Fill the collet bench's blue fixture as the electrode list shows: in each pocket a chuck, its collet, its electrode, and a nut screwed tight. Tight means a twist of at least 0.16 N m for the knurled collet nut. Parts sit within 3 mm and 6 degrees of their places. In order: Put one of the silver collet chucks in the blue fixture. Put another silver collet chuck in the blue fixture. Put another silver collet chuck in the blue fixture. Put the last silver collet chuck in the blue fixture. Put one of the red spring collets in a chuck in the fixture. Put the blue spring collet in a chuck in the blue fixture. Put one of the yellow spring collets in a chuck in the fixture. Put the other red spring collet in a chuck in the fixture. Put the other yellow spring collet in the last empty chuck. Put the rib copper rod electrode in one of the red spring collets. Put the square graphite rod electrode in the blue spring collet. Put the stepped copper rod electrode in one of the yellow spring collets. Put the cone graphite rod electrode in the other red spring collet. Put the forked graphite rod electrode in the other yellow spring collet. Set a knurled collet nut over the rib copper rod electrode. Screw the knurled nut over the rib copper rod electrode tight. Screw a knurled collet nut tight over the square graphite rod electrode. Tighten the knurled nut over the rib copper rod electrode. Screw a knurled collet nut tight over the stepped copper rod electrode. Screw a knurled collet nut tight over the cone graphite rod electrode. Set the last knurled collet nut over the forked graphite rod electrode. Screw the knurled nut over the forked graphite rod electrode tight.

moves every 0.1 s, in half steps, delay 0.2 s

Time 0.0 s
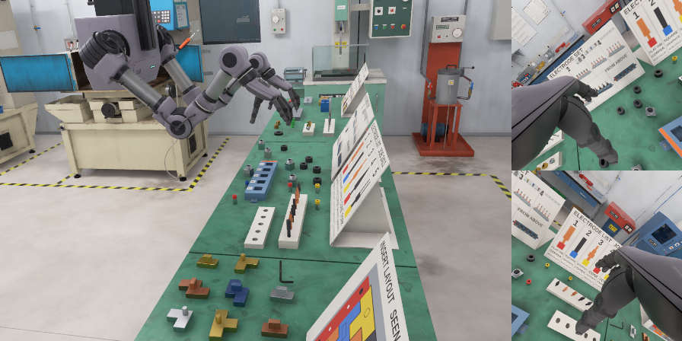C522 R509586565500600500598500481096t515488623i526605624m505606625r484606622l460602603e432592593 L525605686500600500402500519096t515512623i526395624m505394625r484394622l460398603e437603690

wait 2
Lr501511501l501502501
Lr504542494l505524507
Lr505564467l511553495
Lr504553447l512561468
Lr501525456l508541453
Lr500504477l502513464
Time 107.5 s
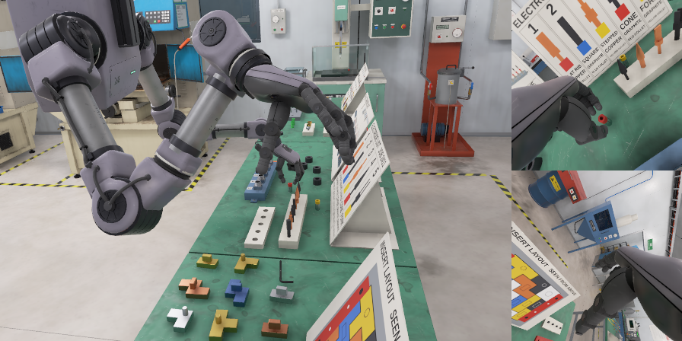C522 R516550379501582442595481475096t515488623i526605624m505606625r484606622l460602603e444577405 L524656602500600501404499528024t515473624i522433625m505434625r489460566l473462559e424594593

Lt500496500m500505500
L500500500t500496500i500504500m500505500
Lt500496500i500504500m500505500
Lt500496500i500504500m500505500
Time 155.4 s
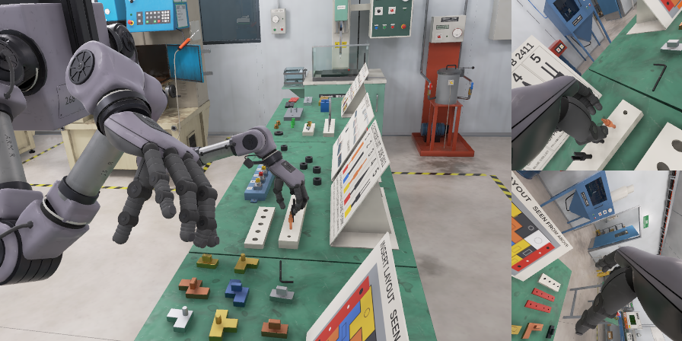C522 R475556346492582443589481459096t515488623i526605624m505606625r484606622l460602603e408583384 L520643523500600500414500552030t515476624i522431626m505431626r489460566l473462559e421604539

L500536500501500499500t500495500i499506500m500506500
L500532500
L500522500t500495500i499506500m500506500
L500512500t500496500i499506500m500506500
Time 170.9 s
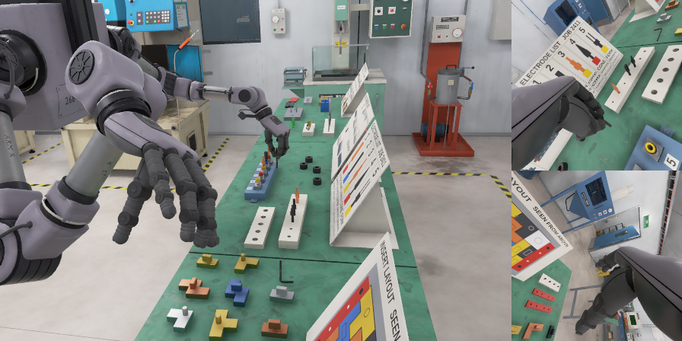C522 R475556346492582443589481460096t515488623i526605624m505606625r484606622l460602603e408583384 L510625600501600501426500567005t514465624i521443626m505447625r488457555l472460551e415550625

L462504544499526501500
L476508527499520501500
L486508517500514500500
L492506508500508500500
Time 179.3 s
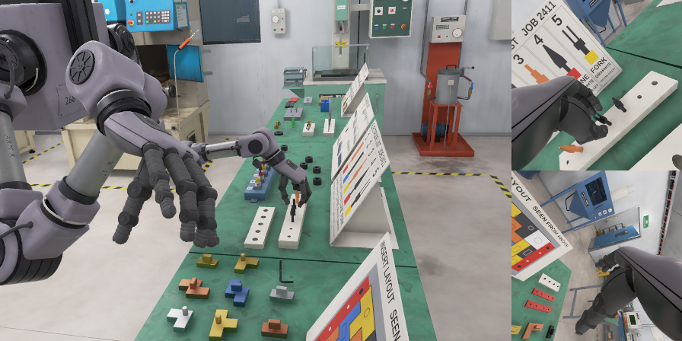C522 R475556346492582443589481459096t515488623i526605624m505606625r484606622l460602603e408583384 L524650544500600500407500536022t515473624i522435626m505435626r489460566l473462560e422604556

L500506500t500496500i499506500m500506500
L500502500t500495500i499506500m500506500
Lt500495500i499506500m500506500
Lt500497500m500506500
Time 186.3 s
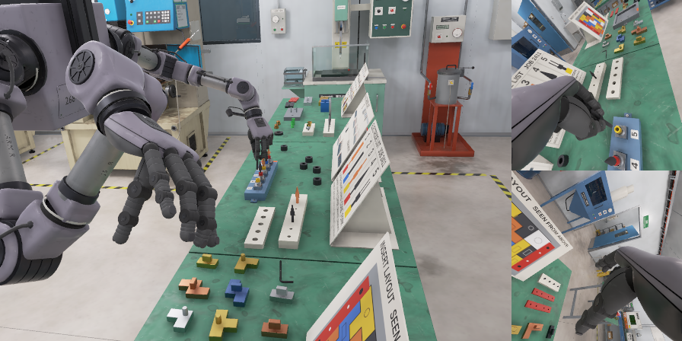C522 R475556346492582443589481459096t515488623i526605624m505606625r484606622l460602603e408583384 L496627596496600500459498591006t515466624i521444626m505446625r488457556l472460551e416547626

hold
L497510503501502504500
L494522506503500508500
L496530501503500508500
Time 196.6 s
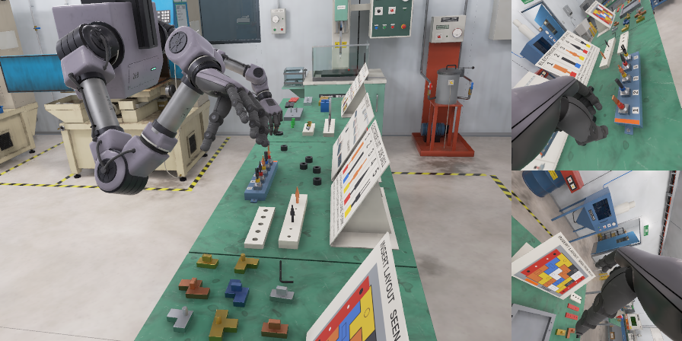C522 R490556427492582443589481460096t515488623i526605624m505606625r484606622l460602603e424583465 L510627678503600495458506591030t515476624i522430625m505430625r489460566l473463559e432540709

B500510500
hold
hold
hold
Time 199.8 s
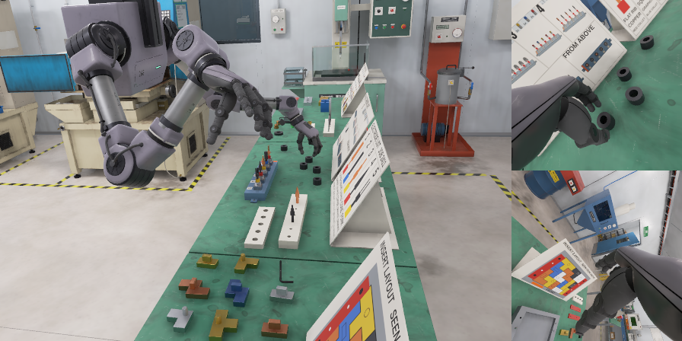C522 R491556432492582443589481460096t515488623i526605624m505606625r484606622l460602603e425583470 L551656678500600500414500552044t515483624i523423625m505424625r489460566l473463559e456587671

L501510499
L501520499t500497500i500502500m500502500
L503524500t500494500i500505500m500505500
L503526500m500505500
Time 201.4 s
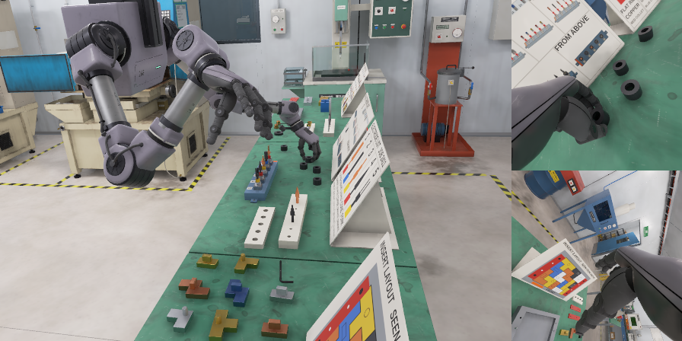C522 R491556432492582443590481460096t515488623i526605624m505606625r484606622l460602603e425583470 L551663678500600500414500552026t515473624i522432626m505433625r489460563l473463557e460586668

L500498500500498500500r500500497l500500498
L500486500500492500500
L500472500500482500500r500499497l500499498
L496456499500474500500
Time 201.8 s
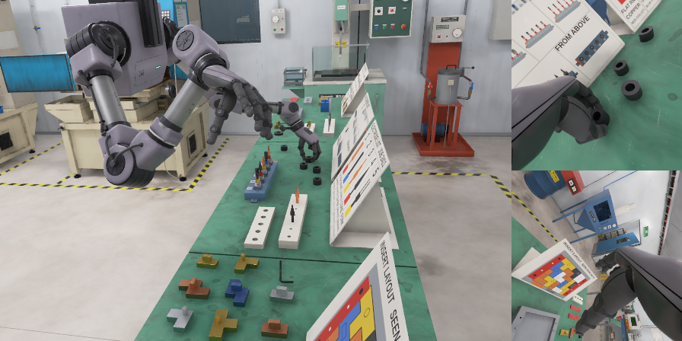C522 R491556432492582443589481460096t515488623i526605624m505606625r484606622l460602603e425583470 L551661678500600500413500549026t515474624i522433626m505434625r489460559l473463554e459587668

L490440496500468500500t502483495i499510497r500499498l500499498
L477426489500464500500t502481495i499511497m500509497r500499498l500499498
L463418483499464499500t502479494i499512497
L446426475499464499500i499512496m500510496r500499499l500499499
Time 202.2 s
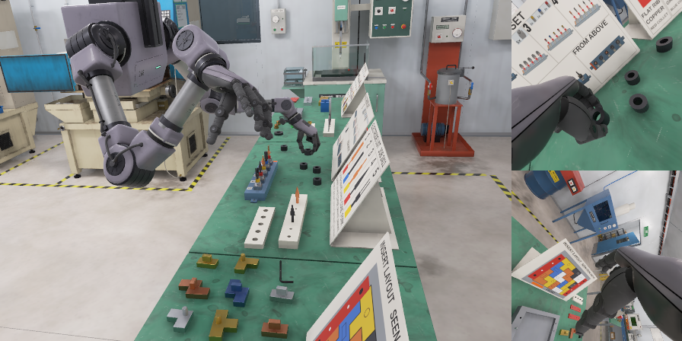C522 R491556432492582443590481460096t515488623i526605624m505606625r484606622l460602603e425583470 L549649677500600500404500528025t515474624i522433626m505434625r488459557l473461552e446590673

L434434470499464501500l500499499
L425446465499464501500r500499500
L418456463499464501500
L417470462499464501500
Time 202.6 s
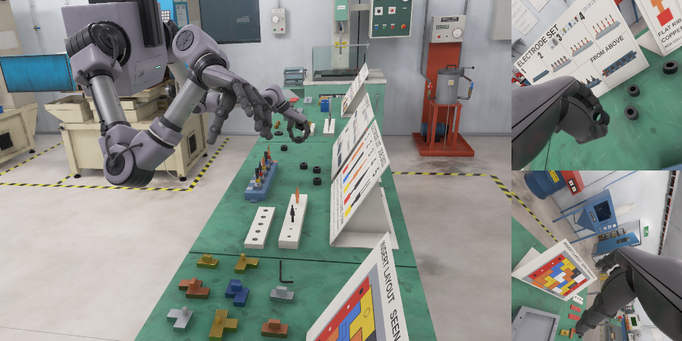C522 R491556432492582443590481460096t515488623i526605624m505606625r484606622l460602603e425583470 L535634671501600500400501502025t515474624i522433625m505434625r488458556l472460551e430591680

L415480460500464503500
L421490463500464503500
L429498469499464501500
L441504475500462503500
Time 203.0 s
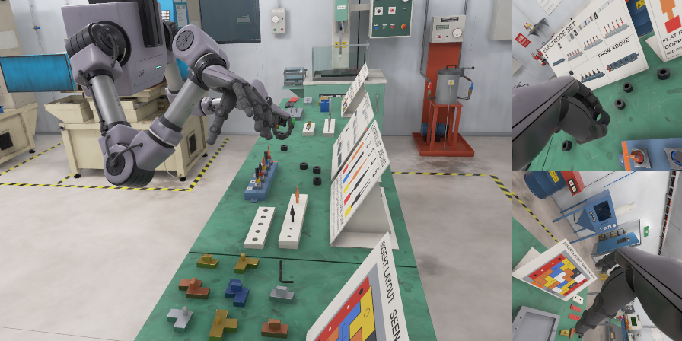C522 R491556432492582443589481460096t515488623i526605624m505606625r484606622l460602603e425583470 L518629662501600500403501475025t515474624i522433625m505434625r488457556l472460551e415595675

L455508480500464503500
L475510486501474501500
L484512493501482501500
L493510496500488503500
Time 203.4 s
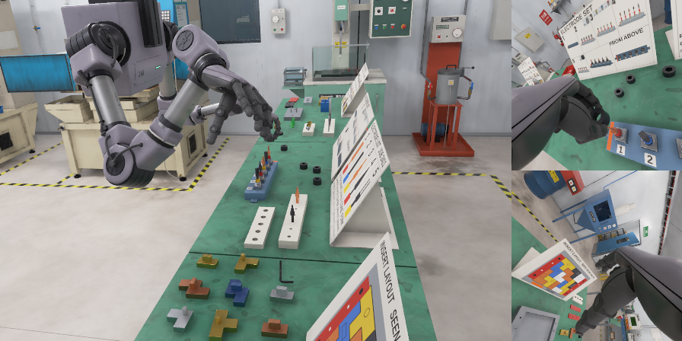C522 R491556432492582443589481460096t515488623i526605624m505606625r484606622l460602603e425583470 L508630658501600500412501452025t515474624i522433625m505434625r488457556l472460551e407602660

L496506499
L500502500500498500500
L500500500
hold
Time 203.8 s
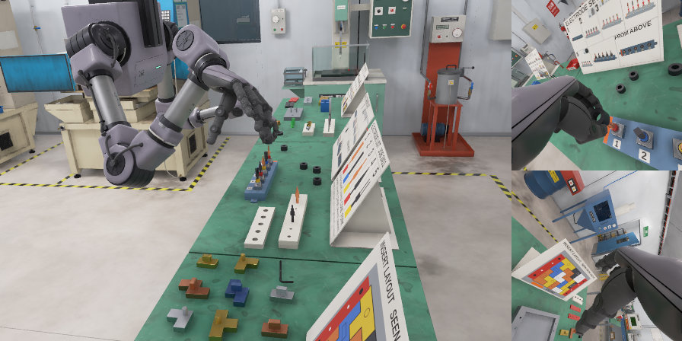C522 R491556432492582443590481460096t515488623i526605624m505606625r484606622l460602603e425583470 L507631658500600500415500447025t515474624i522433625m505434625r488457556l472460551e407603656

hold
hold
L499504501
L496510501501500501500
L496516501
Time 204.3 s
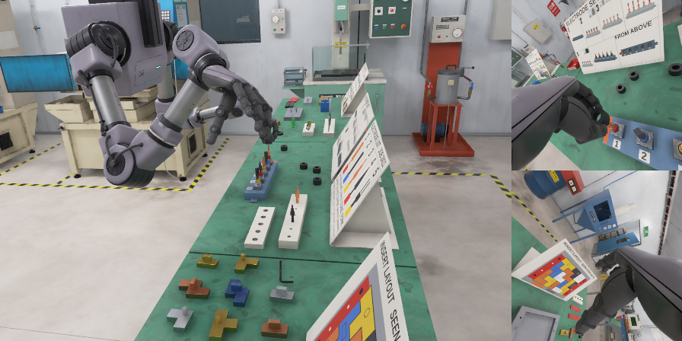C522 R491556432492582443589481460096t515488623i526605624m505606625r484606622l460602603e425583470 L507632658500600500415500447025t515474624i522433625m505434625r488457556l472460551e407603656

L499518499
L500520500
L500520500
L500518500
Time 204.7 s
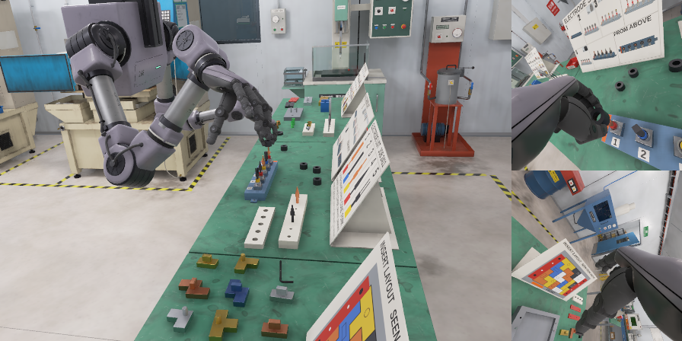C522 R491556432492582443589481460096t515488623i526605624m505606625r484606622l460602603e425583470 L506635658500600500415500447025t515474624i522433625m505434625r488457556l472460551e406603655

L500518500
L500516500
L501512501
L500508500t502478493m500508497
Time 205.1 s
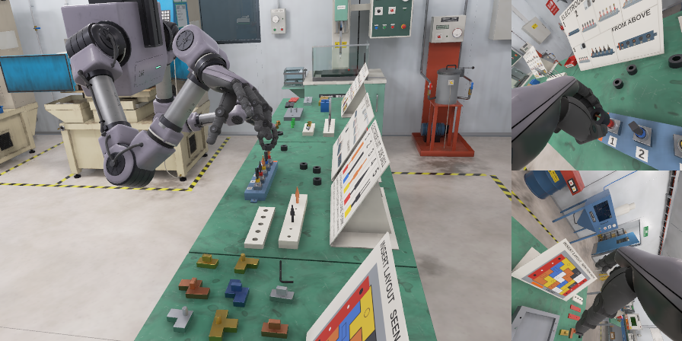C522 R491556432492582443589481460096t515488623i526605624m505606625r484606622l460602603e425583470 L506639658500600500415500447025t515474624i522433625m505434625r488457556l472460551e405603654

L500502500
hold
hold
L500508500
L500518500
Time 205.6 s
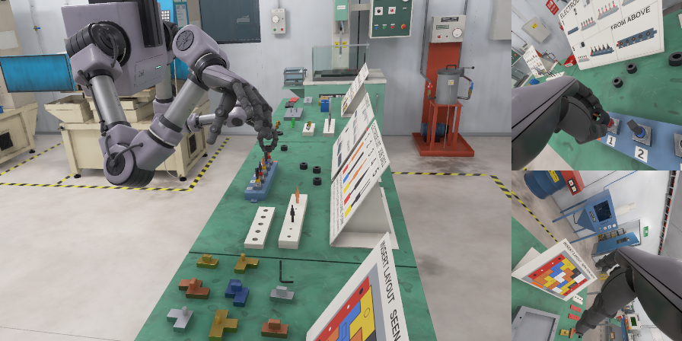C522 R491556432492582443590481460096t515488623i526605624m505606625r484606622l460602603e425583470 L506640658500600500415500447025t515473624i522433625m505434625r488457556l472460551e405603654

L500524500
L500526500
L500526500
L500524500
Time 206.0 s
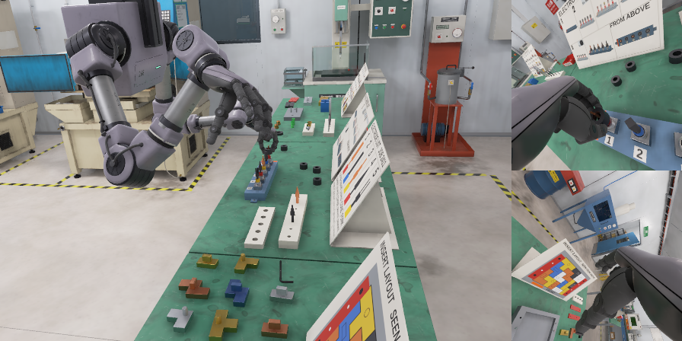C522 R491556432492582443589481460096t515488623i526605624m505606625r484606622l460602603e425583470 L506644658500600500415500447025t515473624i522433625m505434625r488457556l472460551e404603653

L500518500
L500514500
L500508500
L500504500
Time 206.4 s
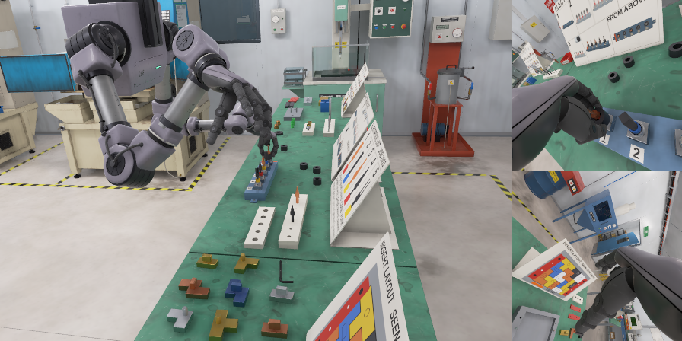C522 R491556432492582443589481460096t515488623i526605624m505606625r484606622l460602603e425583470 L506649658500600500415500447025t515473624i522433625m505434625r488457556l472460551e404604652

L500502500
hold
hold
L500500500500524500500t503480494
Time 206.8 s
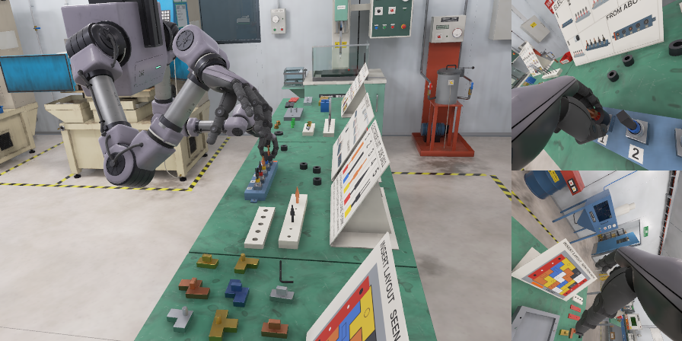C522 R491556432492582443590481460096t515488623i526605624m505606625r484606622l460602603e425583470 L506650658500600500415500447025t515473624i522433625m505434625r488457556l472460551e404604652

L500500500500550500500
L499500501500578500500t503481495m500508498
L500500500500598500500t502482495i499511497m500507498
L499500501499610499500
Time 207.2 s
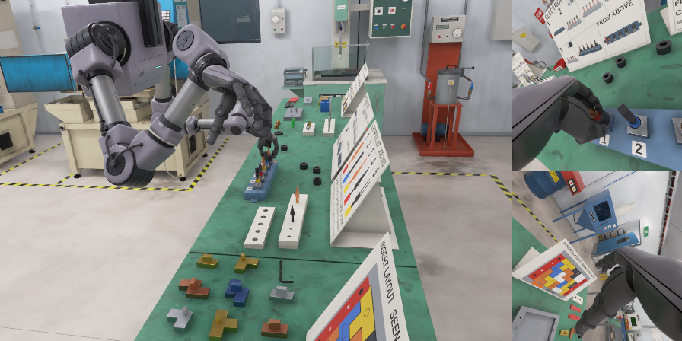C522 R491556432492582443590481460096t515488623i526605624m505606625r484606622l460602603e425583470 L506650658500600501405500469025t516473624i522433625m505434625r488457556l472460551e401600662

L497500500497608500500
L499502501499608501500
L499502501499608501500
L499502501499610501500
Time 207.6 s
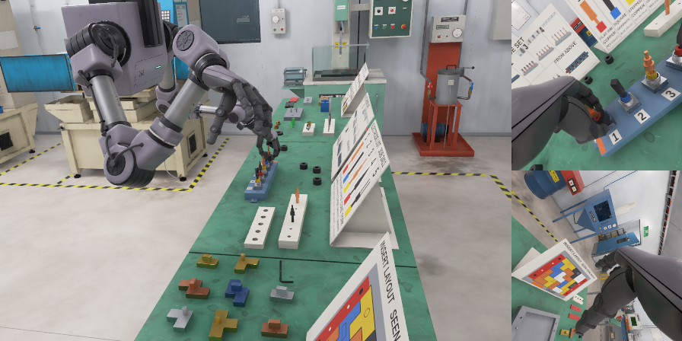C522 R491556432492582443589481460096t515488623i526605624m505606625r484606622l460602603e425583470 L506650658501600501411500547025t516473624i522433625m505434625r488457556l472460551e409586687

L499500501497602503500t501487497i499508498m500505498
L497498500497566503500t500496499i500503499m500502499
L497498500499516501500t500501500i500499500m500499500
L496500501501458501500
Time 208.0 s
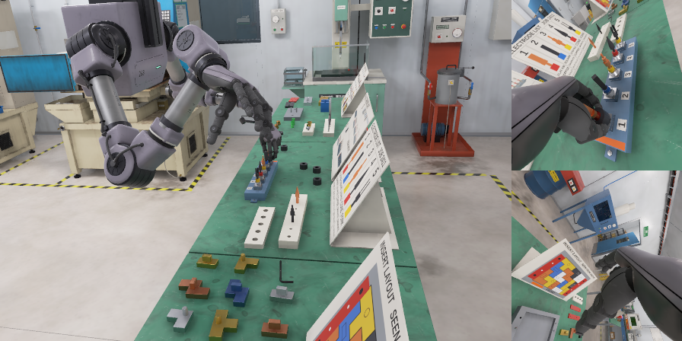C522 R492556432492582443589481460096t515488623i526605624m505606625r484606622l460602603e425583470 L507650658501600500467500594025t516473624i522432625m505434625r488457556l472460551e423583691

L496500501501414501500i500499500m500499500
L497500500500394500500t500501500i500499500m500499500
L499500499499392499500t500503500i500497500m500498500
L500500497499390499500t500504500i500496500m500497499
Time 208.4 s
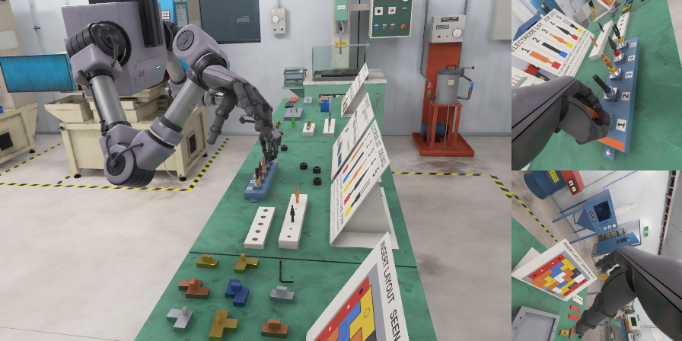C522 R491556432492582443590481460096t515488623i526605624m505606625r484606622l460602603e424583470 L506650658500600501434499575029t516475624i523430625m505431626r488457556l472460551e412583691

L500500497501388499500
L503500497501390499500i500499500m500499500
L503500497501394499500t499497500i500502500m500502500r500503510l501502509
L501500499503410500500t499494500i500505500m500505500
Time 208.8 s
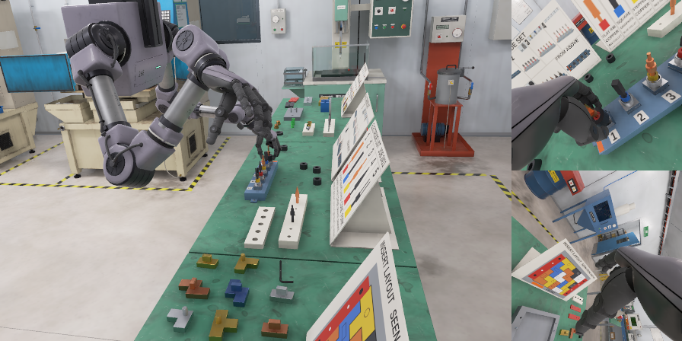C522 R491556432492582443590481460096t515488623i526605624m505606625r484606622l460602603e425583470 L506650658499600499400499505036t516478624i523426625m505428625r488457556l472460551e401596670

L501498499503436500500i500505500m500505500
L500498500503488500500t500495500i500505500m500505500
L499500501503534500500t500501500i500505500m500499500
L497502503501574499500t501498499i500501499m500502499
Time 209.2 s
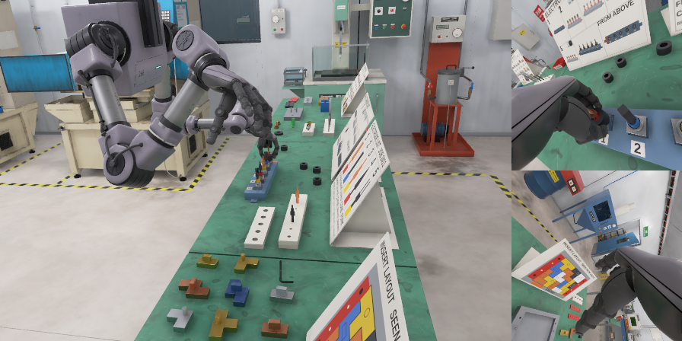C522 R491556432492582443589481460096t515488623i526605624m505606625r484606622l460602603e425583470 L506650657500600499412499452028t514474625i522431625m505431626r489460566l473462559e403603655

L499500501500598500500t501492498i500504499m500504498r500500499l500500499
L499500504500608500500t501485496i500506498m500508497r500500497l500500497
L500498503497608500500t501482495i499510498m500509497
L500498500497610500500t500484496r500500497
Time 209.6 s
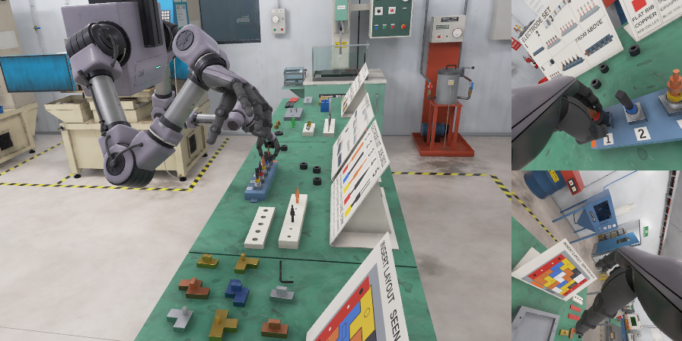C522 R491556432492582443590481460096t515488623i526605624m505606625r484606622l460602603e425583470 L506650658499600501400499508027t515473624i522431625m505432625r489460565l473462559e403593676

L500498503499610501500r500500497l500500498
L500500503499608501500l500500498
L500498500497602500500t501489497i499508498m500506498
L500498500497564500500t500496499i500503499m500502499r500500501l500500501
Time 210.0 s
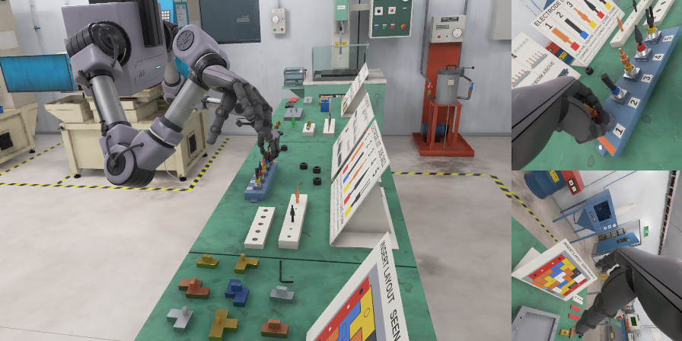C522 R491556432492582443589481460096t515488623i526605624m505606625r484606622l460602603e425583470 L506650658500600502437499578025t515471624i522431625m505433625r489460561l473462556e417583692

L500498500499516501500t501500500i500499500m500499500
L497500500500458503500t500501500
L497500500499414501500i500499500m500499500r500500501
L496500499500396500500i500499500m500499500
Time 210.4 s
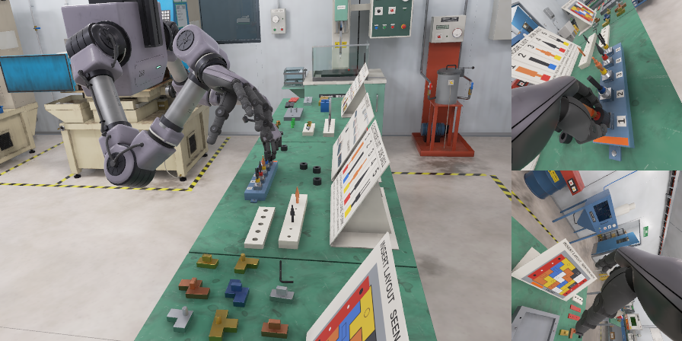C522 R492556432492582443589481460096t515488623i526605624m505606625r484606622l460602603e425583470 L506650658501600501465500594027t515473624i523430625m505432625r489460562l473462556e421583692

L497500497499392499500t500502500i500497500m500498500
L500500497500390497500t500503500i500497500
L501500496501390499500m500498500
L501498496501390499500t500502500i500500499
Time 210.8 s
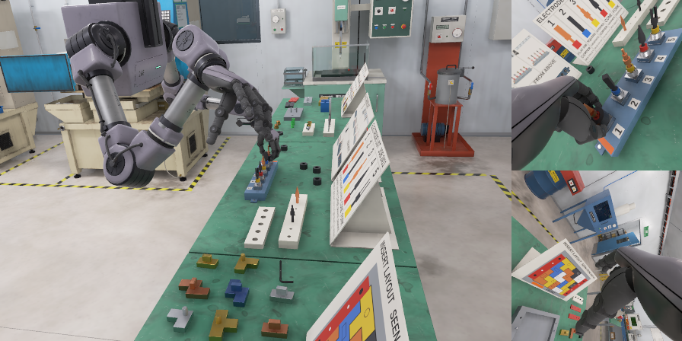C522 R491556432492582443590481460096t515488623i526605624m505606625r484606622l460602603e424583470 L506650658499600500410499544031t514474624i523428626m505429625r489460562l473462556e405589683

L503498497503390497500t501499500i500503500m500502500r500500504l500500503
L501500499503410497500t501496500i500505500m500505500
L501500499503434500500m500505500
L501498501503464500500t500496500i500505500m500502500
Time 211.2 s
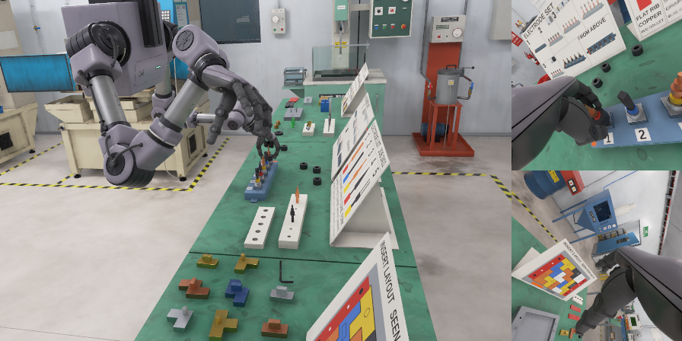C522 R491556432492582443590481460096t515488623i526605624m505606625r484606622l460602603e425583470 L506650658500600499405500468033t515476624i523428625m505429625r489460564l473462558e402602658

Lt500501500i500501500
L500500500t501494498i500503499m500503498r500500499l500500499
L500500500500498500500t501488497i500506499m500507498r500500497l500500497
Lt501491498i500504499m500505499
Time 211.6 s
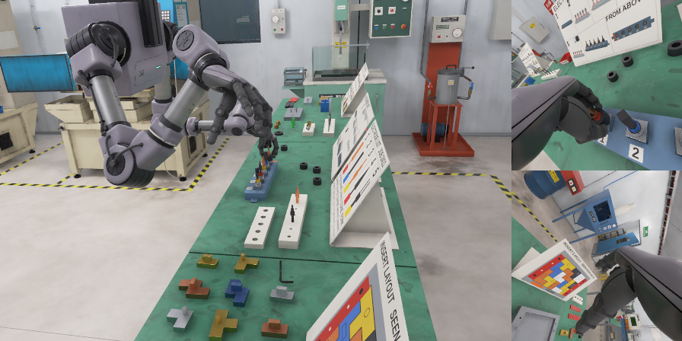C522 R491556432492582443590481460096t515488623i526605624m505606625r484606622l460602603e425583470 L506650658500600500415500448029t515474624i523430626m505431626r489460566l473462559e403603652

Lt501491498i500505499m500505499r500500497
L500500500500504500500t501490497i500506498m500505498r500500497l500500498
L500500500500524500500t501488497i499507498m500506498l500500498
L500500500500548500500r500500497l500500498
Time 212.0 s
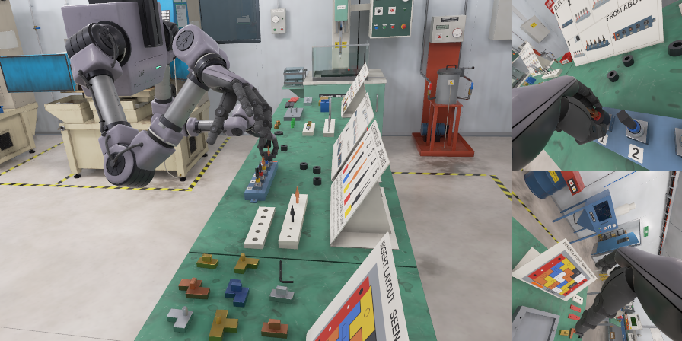C522 R491556432492582443590481460096t515488623i526605624m505606625r484606622l460602603e425583470 L506650658500600500415500447026t515473624i522431625m505433625r489460563l473462556e403603652

L499500501501576501500t501487497m500506498r500500497l500499498
L499500501500598500500t501485497i499508499m500507498l500499498
L499500501499610501500t502484496i499509498r500499497l500499498
L497500503499612501500l500499498
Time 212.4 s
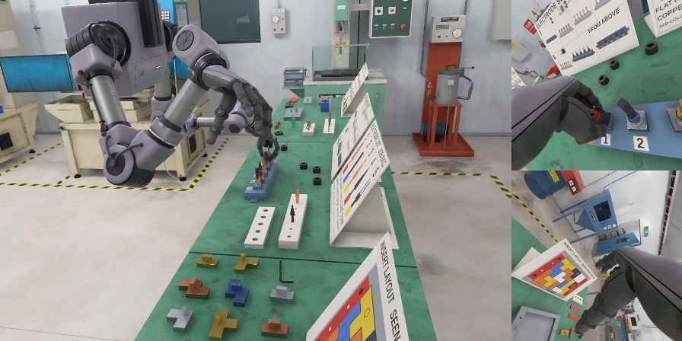C522 R491556432492582443590481460096t515488623i526605624m505606625r484606622l460602603e425583470 L506650658500600501401500487025t515472624i522431625m505433625r489460559l473462554e401597669

L499502501497610500500m500508497l500499498
L497502503499610501500r500499499
L500500503499612501500
L499500501497602503500t500488497i499507499m500506498
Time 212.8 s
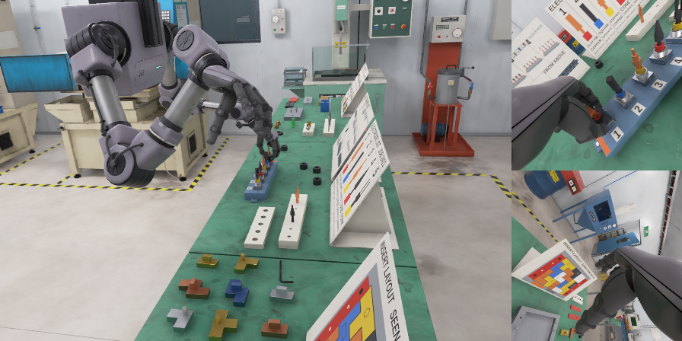C522 R491556432492582443589481460096t515488623i526605624m505606625r484606622l460602603e425583470 L506650658500600501423499564025t516472624i522431625m505433625r488459557l472460551e413584691

L499500501496566501500t500496499i500502500m500502500
L497500500499514501500t500501500i500499500m500499500r500501500
L497502500500458503500
L497502500501414501500t500501500i500499500m500499500
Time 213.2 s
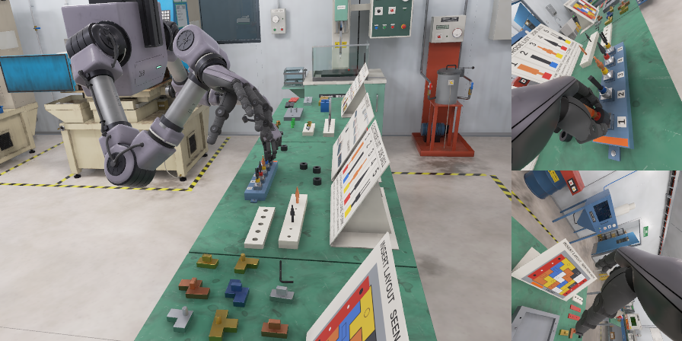C522 R492556432492582443589481460096t515488623i526605624m505606625r484606622l460602603e425583470 L506650658501600500470500595026t516473624i522430626m505433625r488458556l472460551e423583691

L496502499500394500500i500499500m500499500
L497500497499390499500t500503500i500497500m500498500
L500500497500388497500i500497500m500498499
L501498496500390497500m500498499
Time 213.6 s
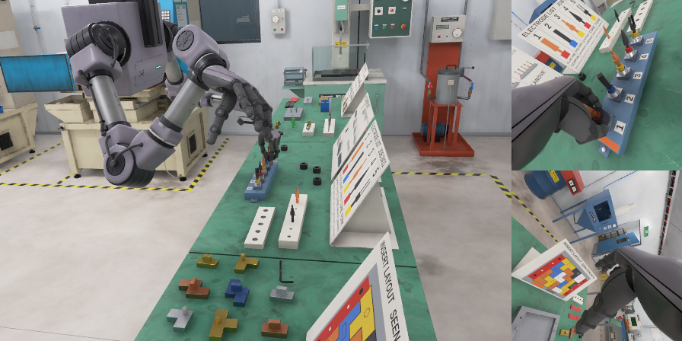C522 R491556432492582443590481460096t515488623i526605624m505606625r484606622l460602603e424583470 L506650658499600500421499561030t516474624i523429626m505430626r488459556l472460551e409586688

L501500496501390499500t500502500i500500499r500500504l500501503
L503500497501392499500t500499500i500503500m500502500r500501510l501502509
L501498496503410497500t500496500i500505500m500504500
L501498499504438499500
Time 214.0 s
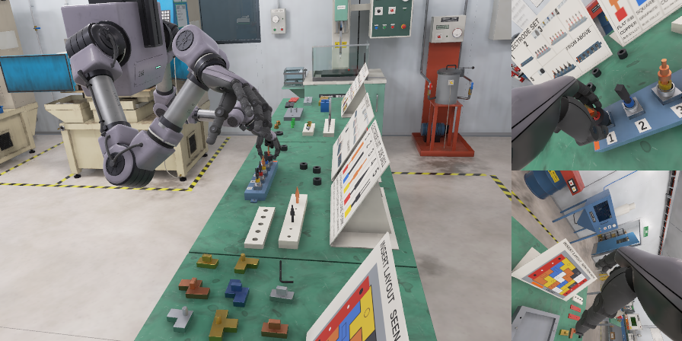C522 R491556432492582443590481460096t515488623i526605624m505606625r484606622l460602603e425583470 L506650658499600499401499485035t515477624i523427625m505428625r488459558l472461552e401600663

L499500501503486500500t499496500i500505500m500504500
L499500501501534501500t499501500i500505500m500499500
L499500504501574501500i500503500
L500500503500598500500t500494499i500503499m500502499r500500499l500500499
